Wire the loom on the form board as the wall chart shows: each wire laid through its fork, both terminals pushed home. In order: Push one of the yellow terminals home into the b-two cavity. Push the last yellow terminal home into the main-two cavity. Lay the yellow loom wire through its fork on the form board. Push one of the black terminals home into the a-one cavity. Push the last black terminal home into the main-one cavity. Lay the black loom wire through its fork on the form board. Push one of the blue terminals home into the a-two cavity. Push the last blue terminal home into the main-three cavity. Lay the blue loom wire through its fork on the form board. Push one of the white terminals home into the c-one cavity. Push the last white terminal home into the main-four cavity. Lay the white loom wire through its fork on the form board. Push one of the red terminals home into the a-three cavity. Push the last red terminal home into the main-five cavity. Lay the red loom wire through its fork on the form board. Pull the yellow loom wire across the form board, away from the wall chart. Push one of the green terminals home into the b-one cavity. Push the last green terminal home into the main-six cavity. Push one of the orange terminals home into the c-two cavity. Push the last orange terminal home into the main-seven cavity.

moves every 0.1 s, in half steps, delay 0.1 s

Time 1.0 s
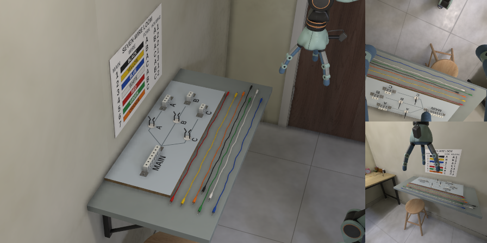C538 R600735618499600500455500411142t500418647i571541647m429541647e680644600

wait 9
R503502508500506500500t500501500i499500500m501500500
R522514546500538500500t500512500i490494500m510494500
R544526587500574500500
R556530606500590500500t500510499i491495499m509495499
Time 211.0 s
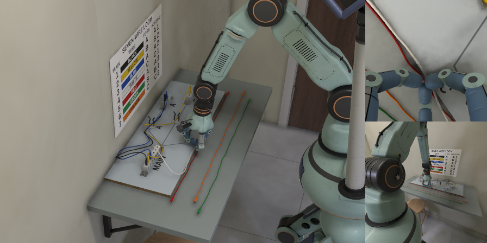C538 R514811615490599504481494598005t500486632i508504633m493503632e560672605

R513460525497510495500i505503500m495503500
R522478543495520489500
R525496551494524487500
R525512546495522489500
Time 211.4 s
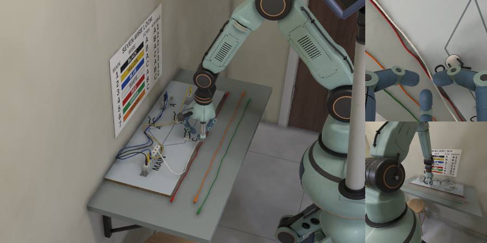C538 R517803620495600502490497599021t500481632i516510633m484509632e565668606

R515530529497512492500
R507544510501504497500
R501544502
R500536500500500500500
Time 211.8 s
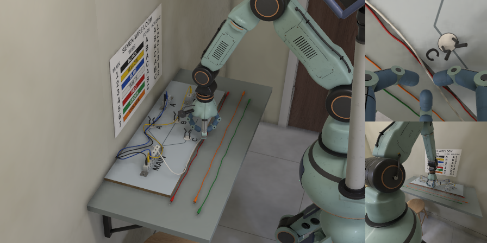C538 R520809627500600500500500600022t500481632i516510633m484509632e562673611

R500520500
hold
hold
Rt500505500i496497500m504498500
hold
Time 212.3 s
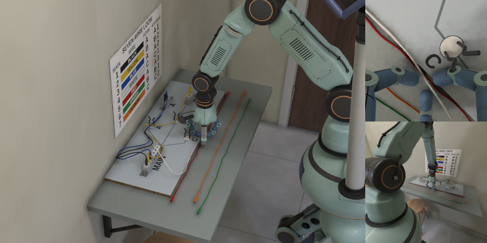C538 R520814627500600500500500600022t500481632i516510633m484509632e559676613

Rt500505500i496497500m504498500
Rt500504500i495498500m504498500
Rt500504500i495498500m504498500
Rt500504500i495498500m504497500
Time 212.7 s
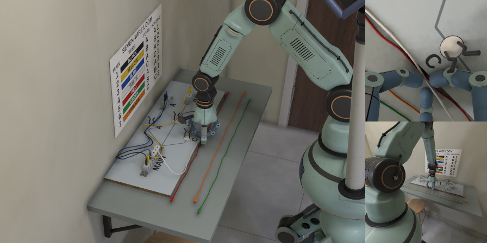C538 R520814627500600500500500600011t500487632i512506633m488507633e559676613

Rt500504500i495497500m504497500
Rt500504500i495497500m504497500
Rt500505500i495497499m505497500
Rt500506499i494496498m506497499
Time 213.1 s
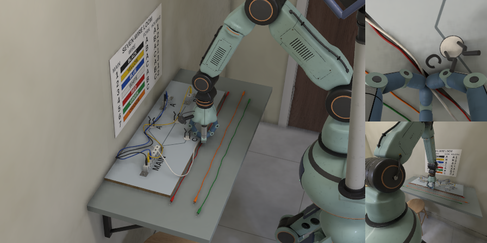C538 R520814627500600500500500600002t500491633i507504634m492505634e559676613

Rt500501498i498498498m504498498
Rt500505497i494496496m505497496
R500496500t500506496i493496495m506497495
R499474503
R501450504
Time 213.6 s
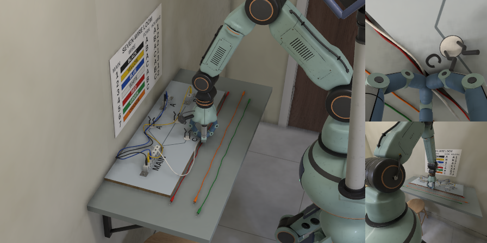C538 R520813627500600500500500600000t500492634i506504635m493504634e559675612

R500440507
R497440507
R491446501500506500500i493495495m506496496
R479454495500512500500
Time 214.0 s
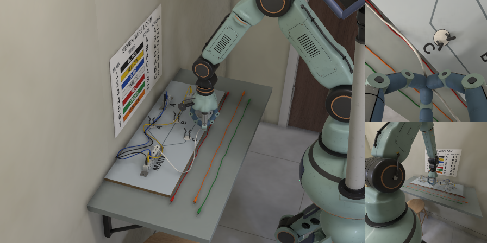C538 R520800628500600500501500600000t500492634i506504635m494504634e566668610

R463472485500522500500
R449492475501530497500
R447508473501530497500m506496495
R455520478500522500500t500506496i492495494
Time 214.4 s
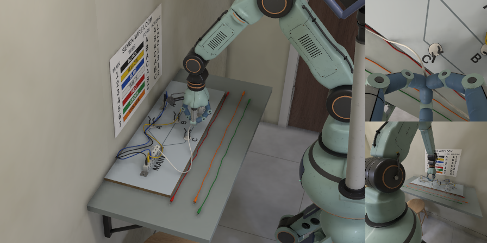C538 R511795624501600500519500598000t500492634i506504635m494504634e566667607

R467530484
R476534487
R485522493
hold
